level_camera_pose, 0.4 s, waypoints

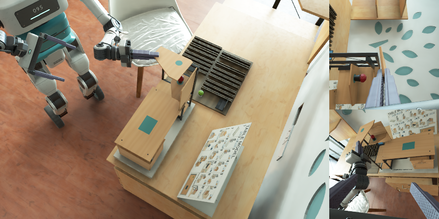R -370 954 718, 73 66 14, -34 54 -77, 128. L -3 1045 839, 100 -1 -6, 0 -99 14, 4. Base. Camera 1457, 3 88 47, 100 -3 0
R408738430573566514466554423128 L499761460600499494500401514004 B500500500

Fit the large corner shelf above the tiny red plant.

R408739430573566514466554423128 L495765453600501500501400500000
